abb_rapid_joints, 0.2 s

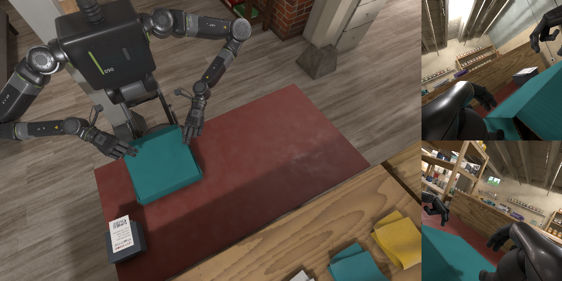R joints 36 63 -66 139 -4 -34 79, 370 -82 183, 36 50 -79, 74 36 56, 41, tips 15 19 124, 24 75 125, 6 75 125, -10 40 66, -21 39 59. L joints 44 72 -83 129 -36 -24 110, 386 142 131, 39 -46 -80, -73 37 -57, 41, tips 15 -19 124, 24 -75 125, 6 -75 125, -10 -40 66, -21 -39 60. Torso joints 338. Base. Camera 853 83 932, -45 16 -88, 42 91 -5
T_ROB_R: MoveAbsJ [36.0,63.4,-66.1,138.5,-4.2,-33.7,78.9], vmax, fine, tool0;
T_ROB_R: g_MoveTo 40.7;
T_ROB_R: Set_thumb [14.9,19.1,124.5];
T_ROB_R: Set_index [23.8,74.6,124.9];
T_ROB_R: Set_middle [6.2,75.1,125.2];
T_ROB_R: Set_ring [-10.1,39.9,65.8];
T_ROB_R: Set_little [-21.2,39.4,59.4];
T_ROB_L: MoveAbsJ [44.1,71.5,-83.0,129.3,-36.2,-23.7,109.7], vmax, fine, tool0;
T_ROB_L: g_MoveTo 40.6;
T_ROB_L: Set_thumb [15.1,-19.3,124.0];
T_ROB_L: Set_index [23.5,-74.7,125.2];
T_ROB_L: Set_middle [6.5,-75.1,125.3];
T_ROB_L: Set_ring [-10.0,-40.4,65.8];
T_ROB_L: Set_little [-21.0,-39.3,59.6];
Set_torso [338.2];
Set_base [0.0,0.0,0.0];

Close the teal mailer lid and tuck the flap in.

T_ROB_R: MoveAbsJ [35.7,58.6,-67.4,140.9,-4.5,-39.3,76.9], vmax, fine, tool0;
T_ROB_R: g_MoveTo 40.4;
T_ROB_R: Set_thumb [14.9,19.0,124.2];
T_ROB_R: Set_index [23.8,74.7,125.1];
T_ROB_R: Set_middle [6.3,75.3,124.9];
T_ROB_R: Set_ring [-10.1,39.8,65.7];
T_ROB_R: Set_little [-20.9,39.5,59.6];
T_ROB_L: g_MoveTo 40.9;
T_ROB_L: Set_thumb [15.1,-19.0,124.5];
T_ROB_L: Set_index [24.0,-74.6,125.4];
T_ROB_L: Set_middle [6.5,-74.9,125.3];
T_ROB_L: Set_ring [-10.0,-40.5,65.2];
T_ROB_L: Set_little [-20.7,-39.4,59.6];
Set_base [-0.1,0.1,0.0];
